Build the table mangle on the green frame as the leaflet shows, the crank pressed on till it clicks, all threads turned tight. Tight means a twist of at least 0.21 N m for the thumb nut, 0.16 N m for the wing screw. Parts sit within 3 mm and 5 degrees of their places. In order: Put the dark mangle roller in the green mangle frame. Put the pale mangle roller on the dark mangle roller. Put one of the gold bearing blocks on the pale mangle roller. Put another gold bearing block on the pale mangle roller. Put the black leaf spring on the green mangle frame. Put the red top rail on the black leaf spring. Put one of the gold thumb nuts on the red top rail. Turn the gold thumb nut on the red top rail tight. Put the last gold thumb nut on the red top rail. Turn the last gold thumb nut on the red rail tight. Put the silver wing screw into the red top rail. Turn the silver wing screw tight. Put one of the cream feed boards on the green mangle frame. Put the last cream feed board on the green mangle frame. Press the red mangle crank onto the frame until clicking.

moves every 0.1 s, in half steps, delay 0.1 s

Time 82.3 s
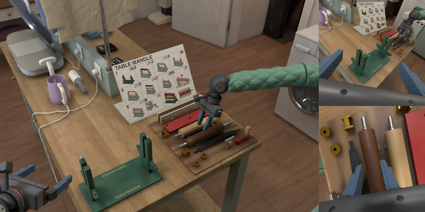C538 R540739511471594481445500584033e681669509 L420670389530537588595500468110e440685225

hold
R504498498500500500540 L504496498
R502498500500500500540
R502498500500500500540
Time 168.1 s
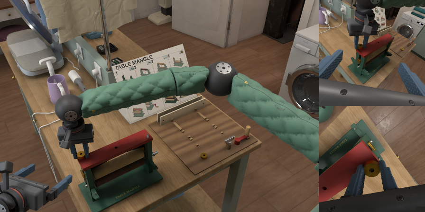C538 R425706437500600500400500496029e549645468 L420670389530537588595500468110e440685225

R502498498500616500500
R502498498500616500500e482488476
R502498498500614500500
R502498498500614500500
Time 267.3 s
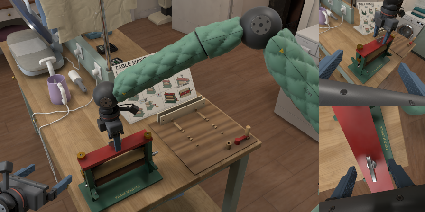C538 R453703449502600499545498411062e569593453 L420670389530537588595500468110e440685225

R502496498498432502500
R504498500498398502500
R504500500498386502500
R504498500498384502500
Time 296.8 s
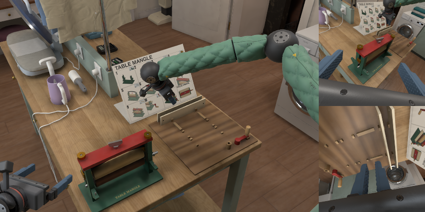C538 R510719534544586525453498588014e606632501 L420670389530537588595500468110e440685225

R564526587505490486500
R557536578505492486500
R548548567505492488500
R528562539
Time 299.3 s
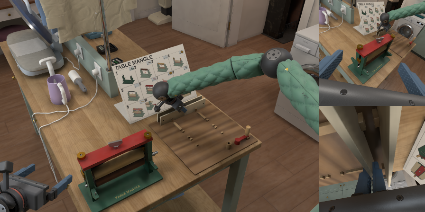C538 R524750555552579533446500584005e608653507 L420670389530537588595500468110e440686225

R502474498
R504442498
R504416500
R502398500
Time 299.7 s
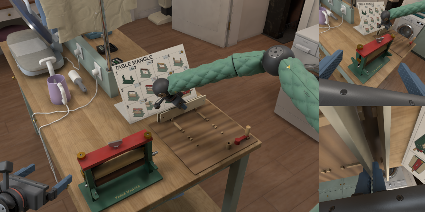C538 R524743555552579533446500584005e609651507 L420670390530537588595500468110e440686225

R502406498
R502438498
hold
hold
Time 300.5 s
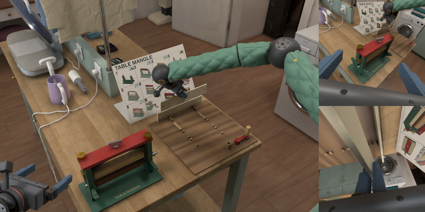C538 R524728555552579533446500584005e612642505 L420670390530537588595500468110e440686225

R504496496
hold
hold
hold
R494496475497500514500
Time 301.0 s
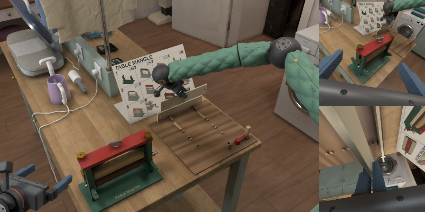C538 R524728555552579533446500584005e612642505 L420670389530537588595500468110e440686225

R487494450491500527500e523500506
R484488442489496535500
R483486446491492535500
R482486454491488535500
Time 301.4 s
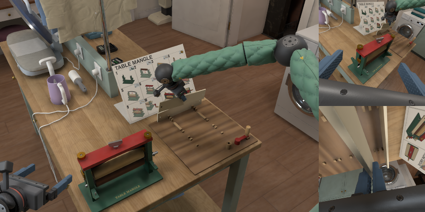C538 R521727547539587530445496583005e620640507 L420670389530537588595500468110e440686225

R480486458488484537500
R480484460489484535500
R480482460489484535500
R480480458487482535500
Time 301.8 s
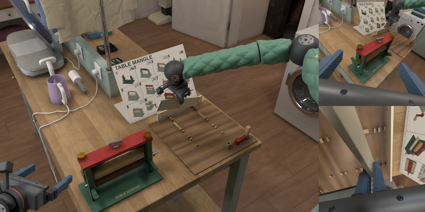C538 R517725538513596525439488578005e633642509 L420670389530537588595500468110e440686225

R482480460485480535500
R484480460483480532500
R486480458483482530500
R484478456481482530500e534530505
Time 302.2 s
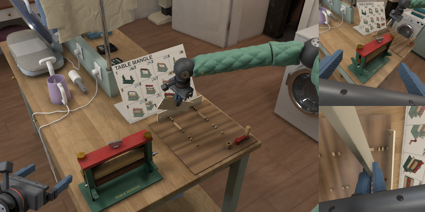C538 R513721530487598515433480571005e645647511 L420670389530537588595500468110e440686225

R486478454479482528500
R487478450477482528500
R489478449475482526500
R491480447473482526500
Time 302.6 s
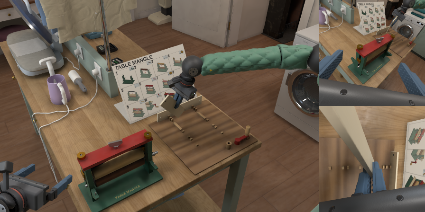C538 R509717520466594498428476566005e654653512 L420670389530537588595500468110e440686225

R492480441470484523500
R496482435468486521500
R497484429466488517500
R499488428465492513500
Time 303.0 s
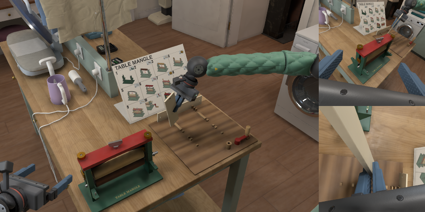C538 R507713508454585474425478562005e660662513 L420670389530537588595500468110e440686225

R501490426461496510500e494542503
R504492422459500506500
R504496422460504502500
R504500422462506498500
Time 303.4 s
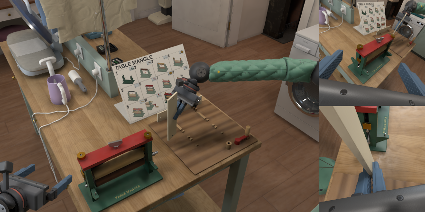C538 R507712493449571452424490564005e662670513 L420670389530537588595500468110e440686225

R505502426462510496500
R507504428462514494500
R507508432465516493500e500528500
R506510434465518493500e502524498 Le493490507
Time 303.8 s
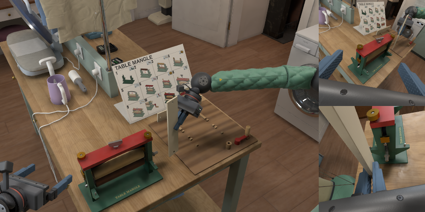C538 R507712477447558438429510570005e664677513 L420670389530537588595500468110e440686225

R504508440467520491500
R503508444469522491500
R503514444471522489500
R503512446471524489500
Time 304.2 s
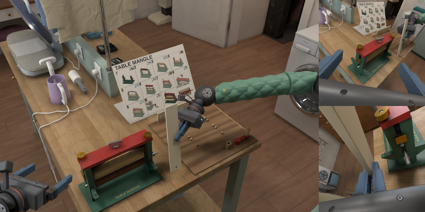C538 R508715464441546433441532574005e666681512 L420670389530537588595500468110e440685225

R501512448471524489500
R501512452473526489500
R500512454475526490500
R498512456475528490500
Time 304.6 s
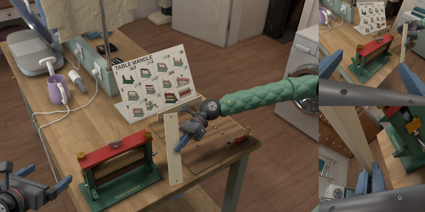C538 R508718453433538436458552574005e668683512 L420670389530537588595500468110e440685225

R496514459475528490500
R496514461475528490500
R494514461475528492500
R492512463477530492500
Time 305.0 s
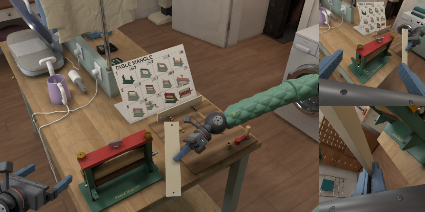C538 R507722445424533444478568570005e667678512 L420670389530537588595500468110e440685225

R489512465477532492500
R487510469479532492500
R485510470479530492500
R482510476480532494500e430464501
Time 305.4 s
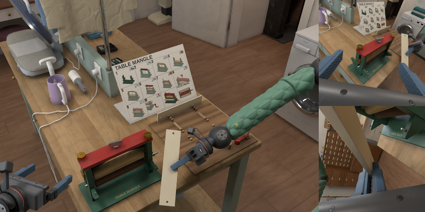C538 R504725437414529457497580559005e658666513 L420670389530537588595500468110e440685225

R480510480480532496500e432486501
R476508482480532498500
R470506483480534500500
R463504488482534502500
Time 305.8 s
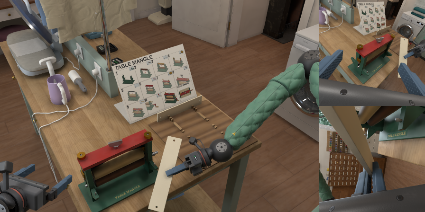C538 R499727433407527473513588546005e644660513 L420670389530537588595500468110e440685225

R457500492483532506500
R454496496485530509500
R454494500485528511500
R454490502487526513500e436558494
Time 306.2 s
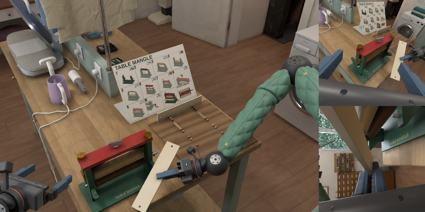C538 R490728431403522492519593530005e630667513 L420670389530537588595500468110e440685225

R454490502487522515500e438556492
R456488498488520517500
R458490494488522517500
R461492488486522517500
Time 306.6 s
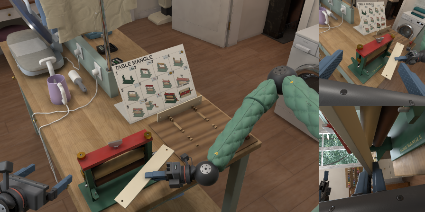C538 R479727431401513507514597518005e618678511 L420670389530537588595500468110e440685225

R461494484485522515500e430564477
R464500482485524515500e426566473
R470506483487524513500
R483506488491516507500
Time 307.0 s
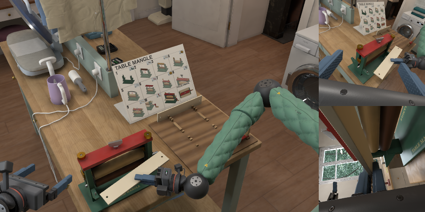C538 R471726428403504522506600506005e605691507 L420670389530537588595500468110e440685225

hold
R504496500500502502500
hold
hold
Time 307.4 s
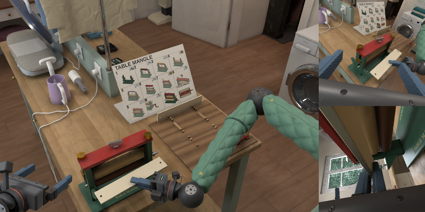C538 R468728427404502530503600501005e600697504 L420670389530537588595500468110e440685225

hold
hold
R500496500
R500496502
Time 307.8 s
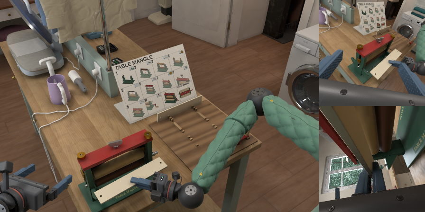C538 R468728427405502530503600502005e600698504 L420670389530537588595500468110e440685225

hold
hold
hold
R489510513498502504500
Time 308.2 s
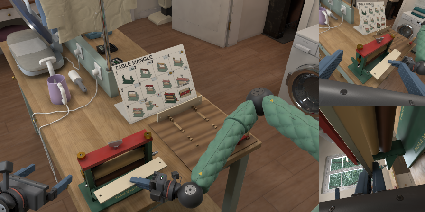C538 R468728427405502530503600502005e600698504 L420670389530537588595500468110e440685225

R473520526497506506500e487526491
R470526535e489522491
R476520536e498510498
R490512525e502506500
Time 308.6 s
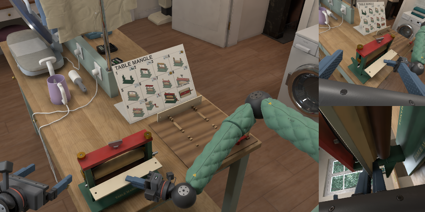C538 R462732433405500532500600500005e599701503 L420670389530537588595500468110e440685225

Re496504498
hold
hold
hold
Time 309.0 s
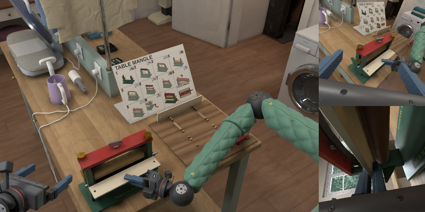C538 R461733435405500532500600500005e600702503 L420670389530537588595500468110e440685225

hold
R502504500
R502512500498500502500
R504518498
R504518498e492510495
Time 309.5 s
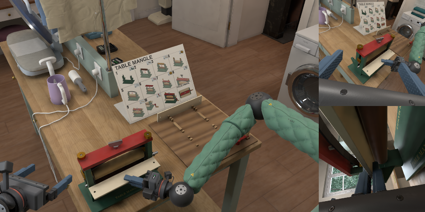C538 R461735435405500532500600500005e600703503 L420670389530537588595500468110e440685225

R502512498500500500500e492504497
hold
R502498498
hold
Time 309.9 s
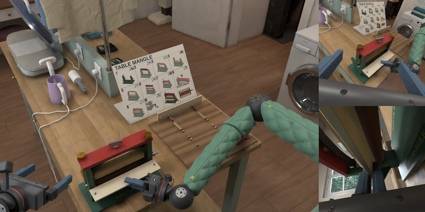C538 R461738435405500532500600500005e599704503 L420670389530537588595500468110e440685225

R502498498500500500510
R502498498500500500508
hold
hold
R508496499
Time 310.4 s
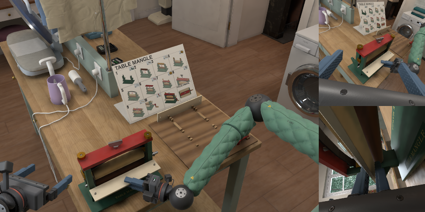C538 R461738434405500532500600500013e599705503 L420670389530537588595500468110e440685225

R537496488
R571496477e529506509
R589496474502498500500
R586490486506496499500
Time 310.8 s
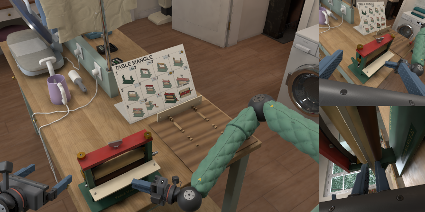C538 R470738432405500532500600500013e603705504 L420670389530537588595500468110e440685225

R573480515514488497500e568462525
R554466545524482496500e581424532
R540450564529478495500e591398533
R534438568529478491500e588386525
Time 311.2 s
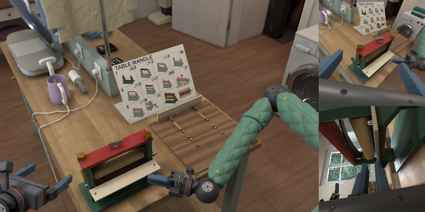C538 R484733437403499523502599512013e618697510 L420670389530537588595500468110e440685225

R534430568529478487500e591374519
R534428564530478485500e590372509
R534430564530478483500e587378498
R532434563528478483500e585386492
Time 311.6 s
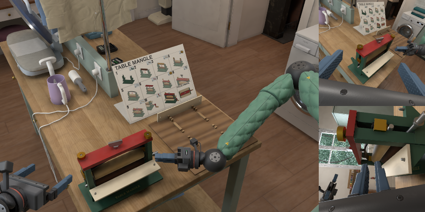C538 R490719451400504508506594534013e638672514 L420670389530537588595500468110e440685225

R530444563528478483500e574402485
R528458561528478483500e566422484
R524472563530478485500e554444485
R520484564530478485500e541466488
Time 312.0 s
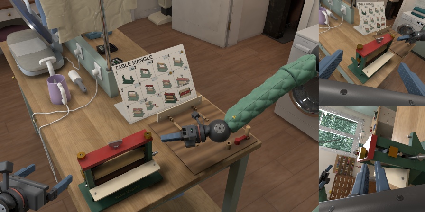C538 R496709464401516494510584554013e656651511 L420670389530537588595500468110e440685225

R518500566531478487500e539500496
R516510568531478489500
R513528570531478489500
R509536573533478491500
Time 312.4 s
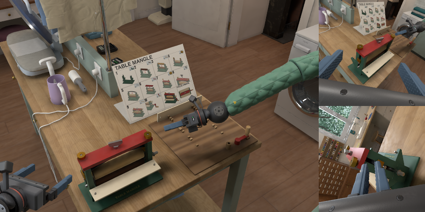C538 R498710478405527483507568573013e666649510 L420670389530537588595500468110e440685225

R509546575533478493500
R509552577533478495500
R510554579533478495500
R510556583532478497500
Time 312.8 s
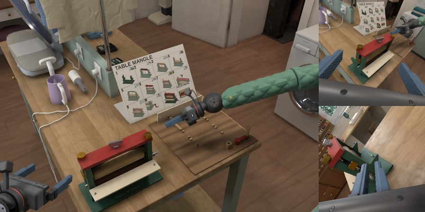C538 R499721494410537476496549587013e672668511 L420670389530537588595500468110e440685225

R510550583532478499500
R514546584532478499500
R518536584530480499500
R520526584528480497500e478530502
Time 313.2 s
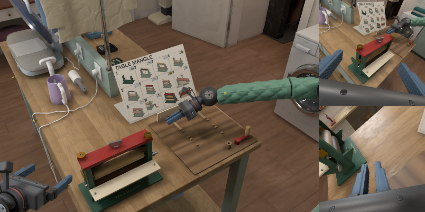C538 R501732512415544471482527594013e672687511 L420670389530537588595500468110e440685225

R524514585526480497500e476516504
R528504585524480496500
R532496582521480494500
R532488580519482492500
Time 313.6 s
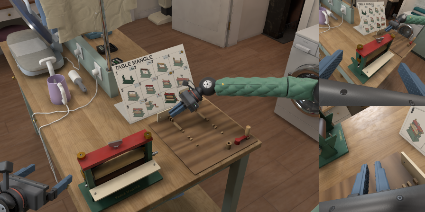C538 R506735530421552467468511594013e670691511 L420670389530537588595500468110e440686225

R534482582517482490500
R535484578515480487500
R534488580513480485500
R531496575512480485500e439478510
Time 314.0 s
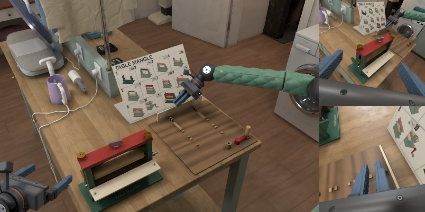C538 R512732547430562463455503589013e666689512 L420670389530537588595500468110e440686225

R526518561511484487500e439490510
R518532544511486489500
R512530523507492493500
R505510509
